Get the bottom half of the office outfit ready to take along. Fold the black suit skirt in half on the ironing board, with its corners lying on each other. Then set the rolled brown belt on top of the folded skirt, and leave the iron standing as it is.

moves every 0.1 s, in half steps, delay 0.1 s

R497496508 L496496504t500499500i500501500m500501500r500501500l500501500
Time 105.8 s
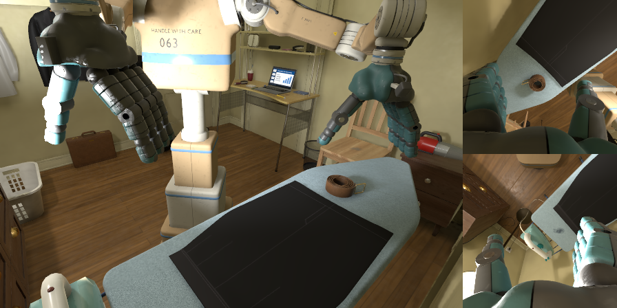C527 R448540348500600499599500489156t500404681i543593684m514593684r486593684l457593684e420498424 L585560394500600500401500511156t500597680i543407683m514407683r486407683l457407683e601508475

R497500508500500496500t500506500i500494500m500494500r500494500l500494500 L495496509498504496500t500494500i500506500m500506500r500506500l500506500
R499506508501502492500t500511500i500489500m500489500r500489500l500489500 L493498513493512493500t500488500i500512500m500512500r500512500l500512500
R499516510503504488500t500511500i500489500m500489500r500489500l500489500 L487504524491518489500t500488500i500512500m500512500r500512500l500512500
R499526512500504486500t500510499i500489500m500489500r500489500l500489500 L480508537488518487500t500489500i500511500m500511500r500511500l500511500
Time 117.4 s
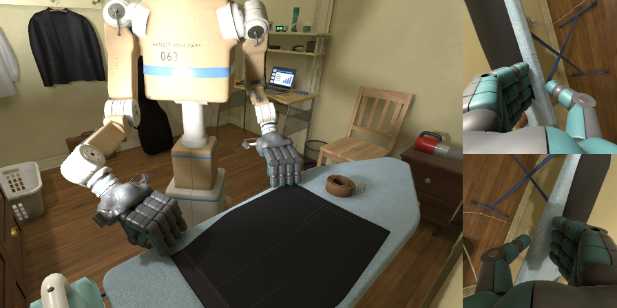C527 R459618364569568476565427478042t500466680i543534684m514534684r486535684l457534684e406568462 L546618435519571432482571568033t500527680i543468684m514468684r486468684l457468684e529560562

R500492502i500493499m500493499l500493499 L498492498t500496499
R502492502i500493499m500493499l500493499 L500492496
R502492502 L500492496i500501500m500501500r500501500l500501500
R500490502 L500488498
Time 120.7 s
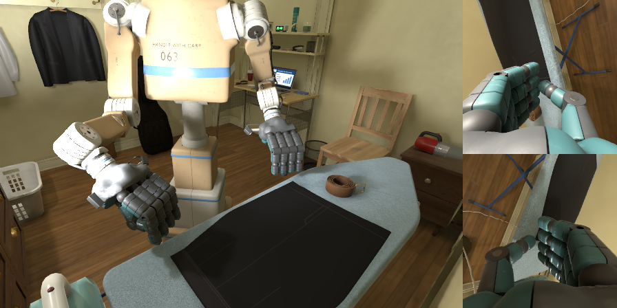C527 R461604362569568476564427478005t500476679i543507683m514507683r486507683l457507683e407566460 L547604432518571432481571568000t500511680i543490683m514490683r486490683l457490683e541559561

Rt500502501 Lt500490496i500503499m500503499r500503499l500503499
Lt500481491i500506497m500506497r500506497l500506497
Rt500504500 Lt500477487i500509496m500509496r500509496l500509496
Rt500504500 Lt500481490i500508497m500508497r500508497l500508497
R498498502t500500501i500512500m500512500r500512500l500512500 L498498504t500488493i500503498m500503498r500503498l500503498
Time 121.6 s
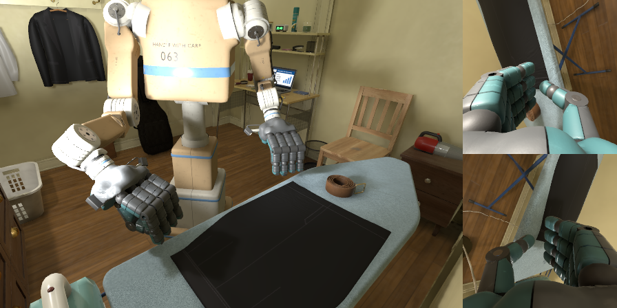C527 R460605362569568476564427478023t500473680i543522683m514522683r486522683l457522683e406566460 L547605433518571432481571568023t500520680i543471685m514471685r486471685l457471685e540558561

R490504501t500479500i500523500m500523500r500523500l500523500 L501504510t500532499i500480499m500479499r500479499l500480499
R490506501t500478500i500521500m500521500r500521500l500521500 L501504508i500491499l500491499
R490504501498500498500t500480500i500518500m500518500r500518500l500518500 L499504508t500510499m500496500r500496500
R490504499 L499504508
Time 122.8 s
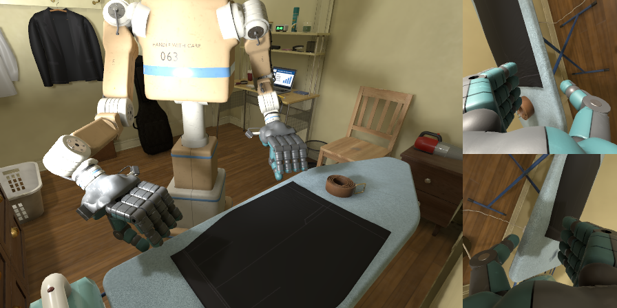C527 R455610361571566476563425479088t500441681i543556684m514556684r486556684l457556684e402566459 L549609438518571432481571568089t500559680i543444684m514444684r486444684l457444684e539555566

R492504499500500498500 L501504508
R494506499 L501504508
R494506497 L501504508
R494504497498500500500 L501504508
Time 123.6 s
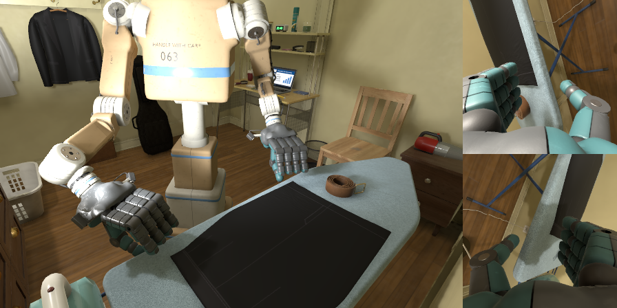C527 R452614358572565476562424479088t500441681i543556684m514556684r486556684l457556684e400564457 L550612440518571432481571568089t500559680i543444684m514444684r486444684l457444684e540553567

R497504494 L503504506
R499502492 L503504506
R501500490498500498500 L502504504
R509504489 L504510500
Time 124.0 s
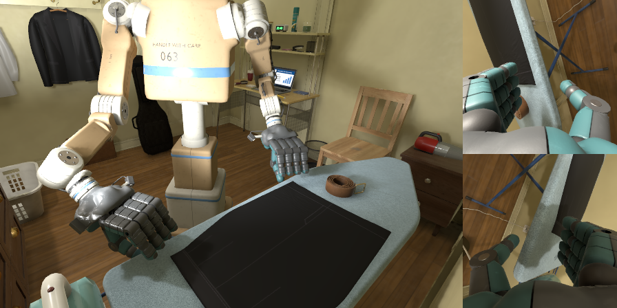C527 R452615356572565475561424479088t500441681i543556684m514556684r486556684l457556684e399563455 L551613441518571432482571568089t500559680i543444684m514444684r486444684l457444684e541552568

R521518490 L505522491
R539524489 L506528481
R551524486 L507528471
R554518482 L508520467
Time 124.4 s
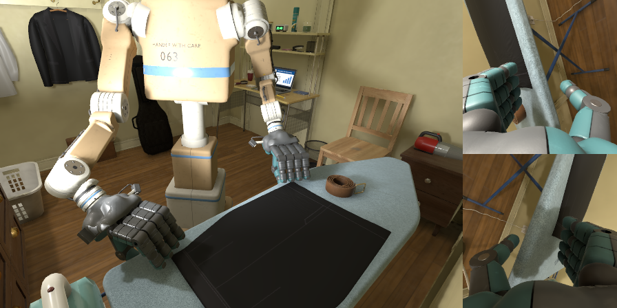C527 R459620353573564475561423480089t500441681i543556684m514556684r486556684l457556684e402559451 L553619437518571432481571568089t500559680i543444684m514444684r486444684l457444684e542555565

R551514484 L506514467
R539510489 L505512475
R524510495 L502512486
R516508500 L499510494
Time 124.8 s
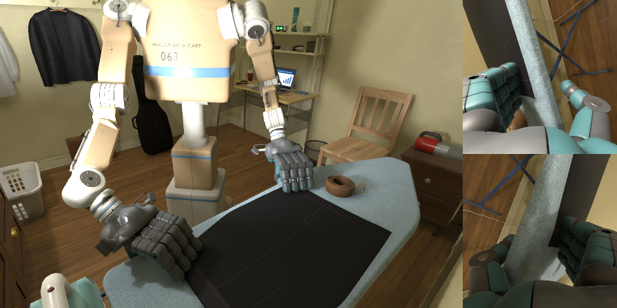C527 R467624350572565475561424479090t500440680i543556684m514556684r486556684l457556684e408550443 L554623431518570431482571568089t500559680i543444684m514444684r486444684l457444684e545559558

hold
R509506507 L498506498m500501500r500501500
R506504513t500503500 L494506503
R500504518 L493506505i500501500
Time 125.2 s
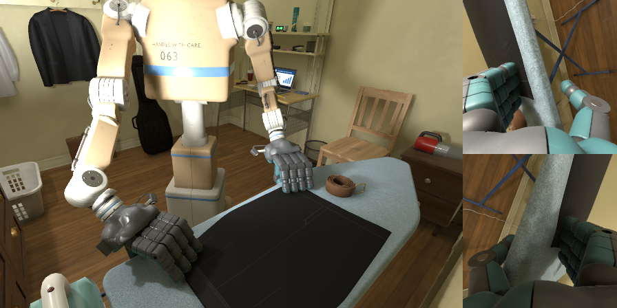C527 R467624349571565474562424478092t500439680i543557683m514557683r486557683l457557683e409546440 L554623431518570431482572567090t500559680i543443684m514443684r486443684l457443684e544561557

R495504525 L489504509m500502500r500502500
R487504528 L487504514i500503500
R481502530i500498500m500498500r500498500 L486504516m500503500r500503500
R477502529t500500501i500497500m500497500r500497500 L486502518i500504500m500504500r500504500
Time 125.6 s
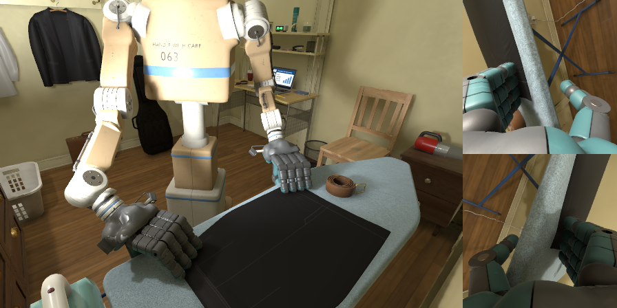C527 R467624351572564474561423479091t500441680i543558684m514558684r486558684l457558684e407554446 L552623431518569430481572567092t500559680i543441683m514441683r486441683l457441683e540561559

R477502527 L486502518r500505500
R479502525i500498500m500496500r500496500 L486504518i500505500m500505500
R478502523 L486504518r500505500
R478502523m500496500r500496500 L486502516i500506500m500506500r500506500
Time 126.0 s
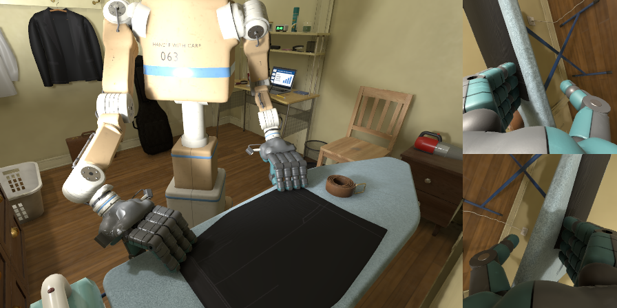C527 R463624356573564474561423480091t500441681i543558684m514558684r486558684l457558684e406560452 L549623434518570431482572567091t500559680i543441683m514441683r486441683l457441683e535560561

R477502525 L488502516l500503500
R479502525t500500499m500495500r500495500 L488504517i500506500m500507500r500507500
R478502523 L486504518i500506500l500503500
R478500523m500497500 L486504518i500507500
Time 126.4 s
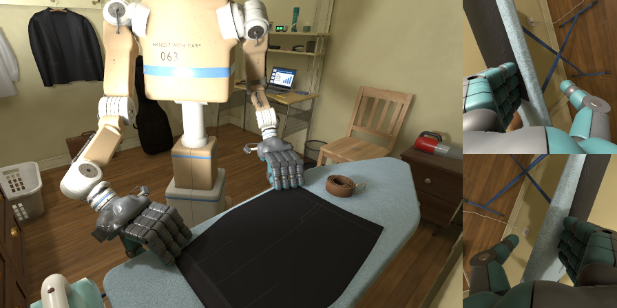C527 R460625360573564474561423480090t500441681i543557684m514557684r486557684l457557684e404564457 L547623436518570431482572567091t500559680i543442683m514442683r486442683l457442683e530560563

R478500523m500499500 L486504518r500507500l500503500
R478502523 L486504518m500507500l500503500
R480498520r500496500 L486504518l500503500
R482498520r500497500 L488506517i500506500
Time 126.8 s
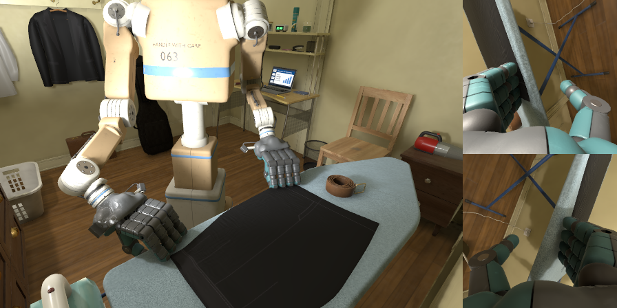C527 R456625364572564474561423480089t500441680i543556684m514556684r486556684l457556684e402567461 L545623437518570431482572567089t500559680i543444683m514443683r486443683l457444683e524559564

R484498516r500498500 L490506515
R489498511 L491506513
Rr500499500 Li500504500
Li500501500r500506500
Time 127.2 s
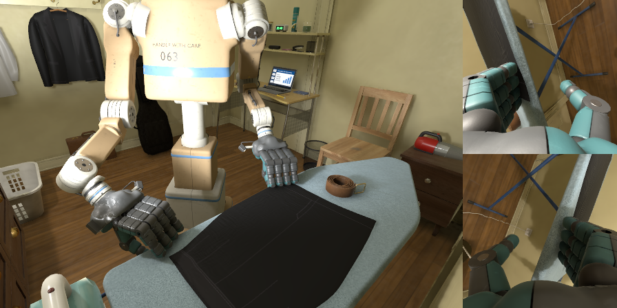C527 R453625366572564475561423480090t500441680i543556684m514556684r486556684l457556684e401569464 L543623439519569430482572567089t500559680i543444683m514444683r486444683l457444683e520559565

R498498502
Li500501500
R500494502 L499502508i500501500
R502486500 L499494508i500501500
R513480492500500498500 L500488504i500501500
R532480480r500499500 L508484497i500499500l500501500
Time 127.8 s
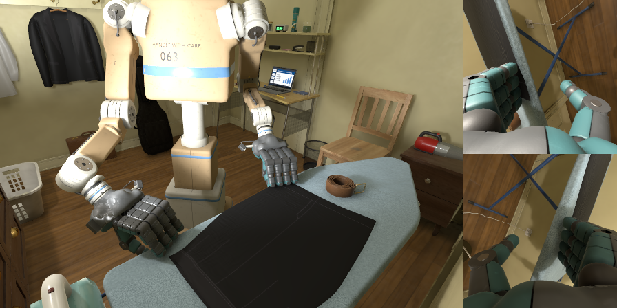C527 R454624366572564475561423480090t500441680i543556684m514556684r486556684l457556684e401569464 L543622439518570431481571568088t500559680i543445684m514445684r486445684l457445684e520558565

R550486466500498496500r500500499 L515484490i500498500m500501500l500498500
R565490456497498494500r500501500 L518490486m500498500r500499500
R567496454497498494500r500501500 L518496484r500498500
R560500459r500501500 L517500486m500498500r500498500
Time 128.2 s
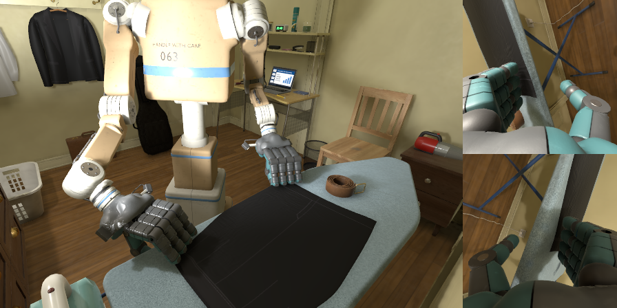C527 R464622359575562475559421481089t500441680i543556683m514556683r486556683l457556683e405563456 L546620437518571432481571568087t500559680i543446684m514446684r486446684l457446684e528559564

R543502469498502498500r500501500 L511504493m500498500
R522508485496504500500r500501500 L506508497m500499500r500499500
R515512494494504501500t500501501r500501500 L500512500
R512522501494502501500t500502501r500501500 L500514498
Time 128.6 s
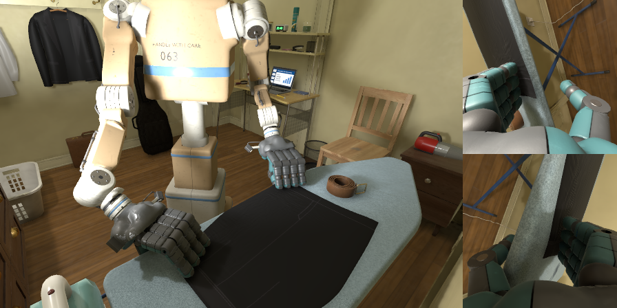C527 R472623352574562474558421480091t500439680i543556683m514556683r486556683l457556683e410553445 L549622435518571432481571568089t500559680i543444684m514444684r486444684l457444684e534560562

R512520503494502499500r500499500 L500512498
R511520505t500503501r500499500
R509516507500496498500t500504501 L502508498
R507514507502494500500i500497500m500497500r500497500l500497500 L502508500
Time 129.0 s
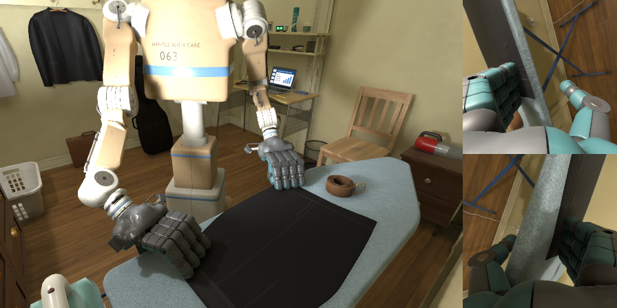C527 R472625352573561470558421481094t500439680i543559683m514559683r486559683l457559683e410554446 L548623435518570430482572567090t500559680i543443683m514443683r486443683l457443683e533560561

R502512514504492500500 L500506502i500501500
R495512523502492500500i500495500m500495500r500495500l500496500 L498506504
R489512527502492500500t500502500l500495500 L497506506i500502500m500502500r500502500
R484510532t500501500i500494501m500494501r500494501l500494501 L495506511
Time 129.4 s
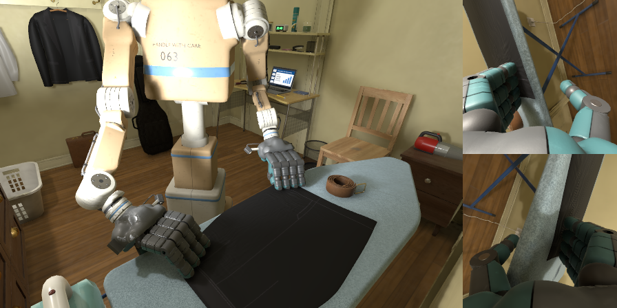C527 R472625353575560472556420481091t500442681i543559683m514559683r486559683l457559683e410554446 L548623435518569430482572567090t500559680i543443683m514443683r486443683l457443683e532560562

R480510533502494502500t500499500 L493506511
R478510533i500493501m500493501r500493501l500493501 L493504513i500503500m500503500
R475510531 L492504515i500504500m500504500r500504500
R473510531i500492500m500492500r500492500l500492500 L492504515i500505500m500505500r500505500
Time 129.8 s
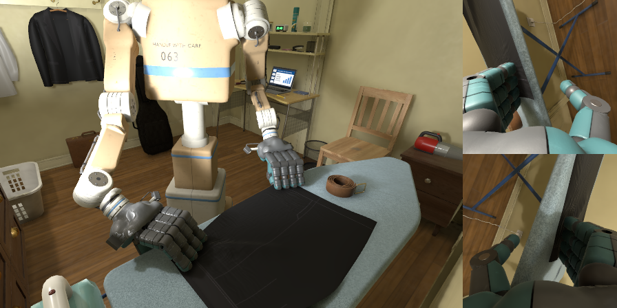C527 R469625357577559474556419482091t500442681i543559684m514559684r486559684l457559684e408559451 L547623436518569430482572567092t500559680i543441683m514441683r486441683l457441683e530560563

R473510529 L491504513
R473510529i500492499m500492499r500492499l500492499 L493504513i500506501m500506501r500506501
R473512529 L493504513
R473512529i500492499m500492499r500492499l500492499 L494504515i500507501m500507501r500507501
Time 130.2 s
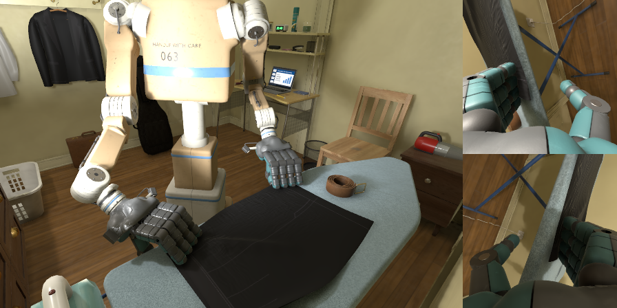C527 R466625361577559475556419483089t500442681i543557684m514557684r486557684l457557684e406564457 L546623437518570430481572567091t500559680i543442684m514442684r486442684l457442684e527559564

R473512529 L494506515i500507500m500507500r500507500
R473512529 L492506515
R473512529i500494500m500494500r500494500l500494500 L492506515i500507500m500507500r500507500
R473512529 L492506515
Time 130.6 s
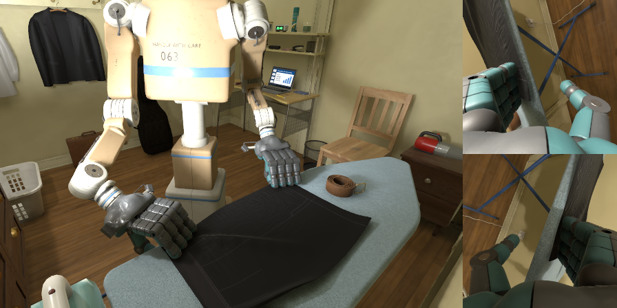C527 R463625365577559474556419483088t500442681i543555683m514555683r486555683l457555683e405568462 L545623438518569430481572567090t500559680i543443684m514443684r486443684l457443684e524559565

R475512527 L493506513i500507500m500507500r500507500
R478512523 L495506513
R482512518i500495500m500495500l500495500
Ri500498500r500495500 Li500507500m500507500r500507500
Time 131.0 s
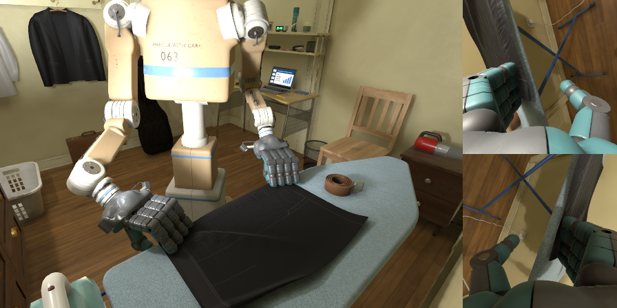C527 R460625368577559474556419483088t500442681i543556683m514556683r486556683l457556683e404570466 L544623439518569430481572567090t500559680i543443684m514443684r486443684l457443684e522558566

Ri500500501
Ri500501500
hold
Rr500494500 Li500508499m500508499r500508499
Rm500494500l500494500
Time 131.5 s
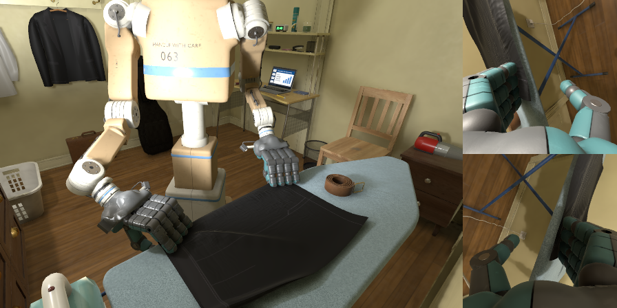C527 R459625368577559475556419483089t500442681i543557683m514557683r486557683l457557683e403570466 L544623439518569430481572567090t500559680i543443684m514443684r486443684l457443684e522558566

L497508510
L497508510
hold
hold
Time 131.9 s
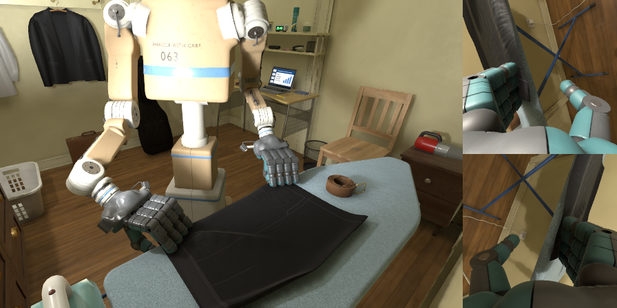C527 R459625369577559475556419483089t500442681i543557683m514557683r486557683l457557683e403570466 L544623439518569430481572567089t500559680i543444683m514444683r486444683l457444683e522558566

Li500506500m500506500r500506500
hold
L497508510
R488512516r500493500 L495508513
R484512520l500493500 L494508515i500506500r500506500
R481510524m500493500 L492508517m500506500
R479510525 L492508517
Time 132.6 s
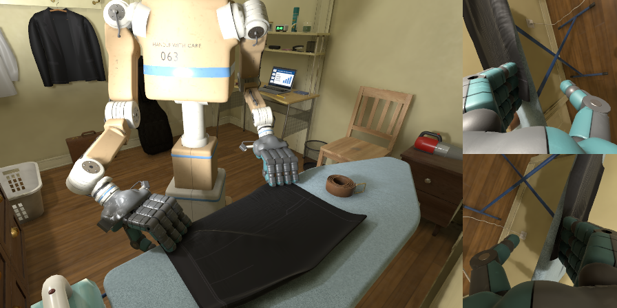C527 R459625370577559475556419483089t500442681i543557683m514557683r486557683l457557683e403571467 L544623440518569430481572567089t500559680i543444683m514444683r486444683l457444683e521558566

R480512522 L492508517i500506500r500506500
R484508518 L496506515
R489498513 L499498508m500506500
R493488507t500502499i500497500m500494500r500497500l500497500 L500492504t500499500i500503500m500503500r500503500l500501500
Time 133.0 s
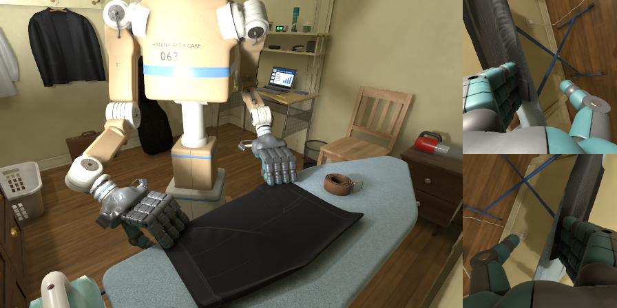C527 R456625372577559475557419483089t500442681i543557684m514556684r486557684l457557684e402573470 L543623441518569430481572567089t500559680i543444683m514444683r486444683l457444683e518557567

R496486498t500503500i500499500m500498500 L500488500t500496500l500502500
R497488494t500500499i500499500 L498488498t500497500i500503500m500503500r500501500l500503500
R499488492t500501500 L498488496t500495500r500502500
R499488492t500507500i500497500m500497500r500497500l500497500 L498490496t500499500i500501500m500501500r500501500l500501500
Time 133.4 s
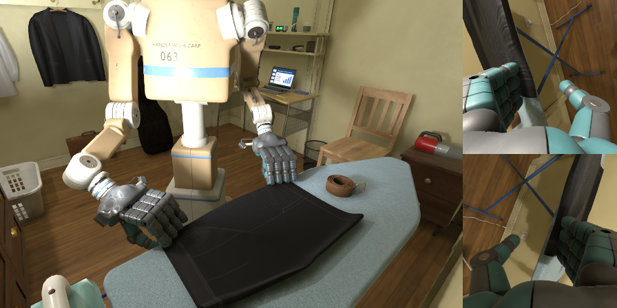C527 R456623371576560475557420482085t500443680i543554684m514554684r486554684l457554684e402572470 L543621441518571432481571568084t500557680i543447683m514447683r486447683l457447683e519557567

R499490494t500503500 L498490496t500495500i500505500m500505500r500505500l500505500
R500492496t500505500i500495500m500495500r500495500l500495500 L497490494t500495500i500502500m500502500r500502500l500502500
R502492498t500505500i500495500m500495500r500495500l500495500 L498492496t500499500i500501500m500501500r500501500l500501500
R502490500i500495500m500495500r500495500l500495500 L500494498t500496500i500504500m500504500r500504500l500504500
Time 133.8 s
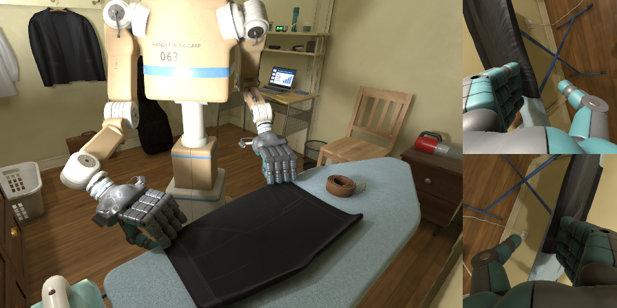C527 R456621370576560476557420482078t500446680i543550684m514550684r486550684l457550684e402571468 L543620439518571432481571568078t500553681i543450683m514450683r486450683l457450683e520558566

R502490502t500505500i500495500m500495500r500495500l500495500 L500494498t500495500i500505500m500505500r500505500l500505500
R502492502t500505500i500495500m500495500r500495500l500495500 L500492498i500509500m500509500r500509500l500509500
R502492500t500505500i500495500m500495500r500495500l500495500 L500492498t500495500i500505500m500505500r500505500l500505500
R502492500t500505500i500495500m500495500r500495500l500495500 L500494498t500495500i500505500m500505500r500505500l500505500
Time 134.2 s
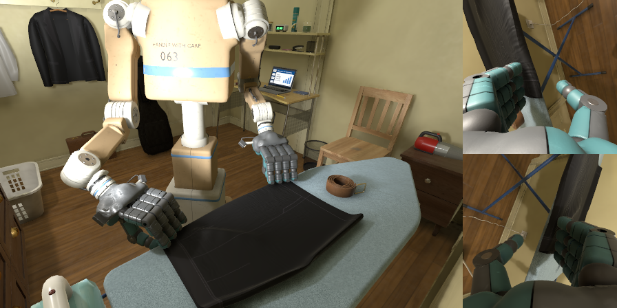C527 R457620369576560476557420482068t500451680i543545684m514545684r486545684l457545684e403571468 L543619439518571432481571568069t500550681i543455684m514455684r486455684l457455684e521558565

R502492502t500505500i500495500m500495500r500495500l500495500 L500494498t500495500i500505500m500505500r500505500l500505500
R502492502t500505500i500495500m500495500r500495500l500495500 L500492498t500492500i500505500m500505500r500505500l500505500
R502492502t500505500i500495500m500495500r500495500l500495500 L500492498t500495500i500505500m500505500r500505500l500505500
R502492500t500505500i500495500m500495500r500495500l500495500 L500492498t500492500i500505500m500505500r500505500l500505500
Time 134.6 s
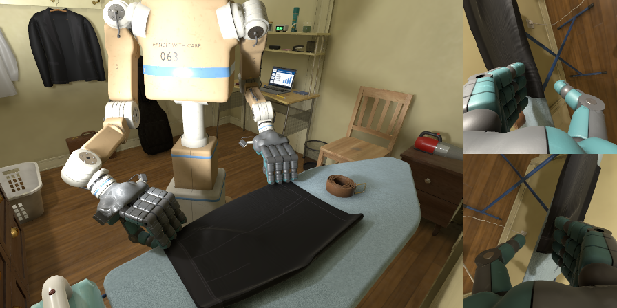C527 R458619369576560476557420482058t500456681i543540684m514540684r486540684l457540684e403571468 L543618438518571432481571568058t500544681i543460684m514460684r486460684l457460684e522559565

R502492500t500505500i500495500m500495500r500495500l500495500 L500492496t500495500i500505500m500505500r500505500l500505500
R502492502t500505500i500495500m500495500r500495500l500495500 Lt500494500i500505500m500505500r500505500l500505500
Rt500505500i500496500m500496500r500496500l500496500 L498494500t500494500i500504500m500504500r500504500l500504500
R500496502t500506500i500497500m500497500r500497500l500497500 Lt500492498i500503499m500503499r500503499l500503499
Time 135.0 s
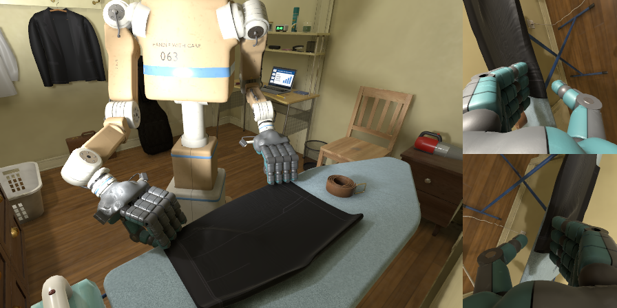C527 R459618369576560475557420482049t500459681i543535684m514535684r486535684l457535684e404571467 L544617437518571432481571568049t500540681i543465684m514465684r486465684l457465684e523559564

Rt500507498i500497499m500497499r500497499l500497499 Lt500499500i500501500m500501500r500501500l500501500
Rt500501500i500499500m500499500r500499500l500499500 Lt500497499i500501500m500501500r500501500l500502500
Rt500501500 Lt500500501l500500501
hold
L498496504
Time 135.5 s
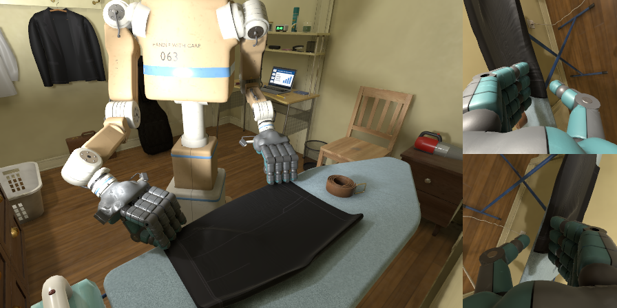C527 R459618369576560475557420482041t500464680i543532683m514532683r486532683l457532683e404571467 L544617437518571432481571568041t500535680i543468683m514468683r486468683l457468683e523559564

Rt500501500
L496496502
hold
L498496502t500500499
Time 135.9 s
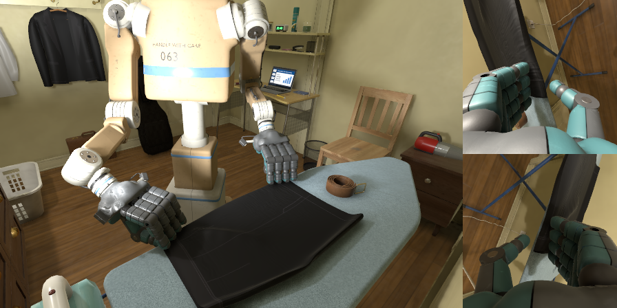C527 R459618369576560475557420482041t500465680i543532684m514532684r486532684l457532684e404571467 L543617437518571432481571568041t500535681i543468684m514468684r486468684l457468684e523559564

hold
R500502504 L496502496
R504510504 L491506489
R504514504 L493510489
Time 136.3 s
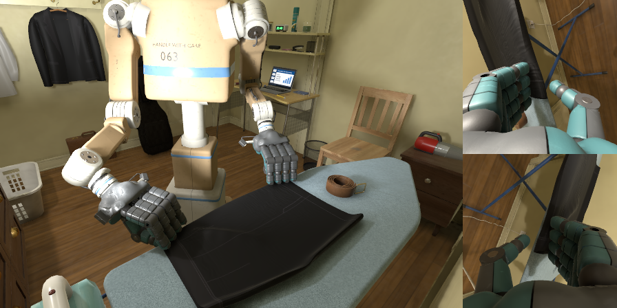C527 R459618369576560475557420482041t500465680i543532684m514532684r486532684l457532684e404571467 L543617437518571432481571568041t500535680i543468684m514468684r486468684l457468684e522559564

R502512502 L496510496
R500510502 L500508500
R504510500 L502506498
R507508495 L505506493l500501500
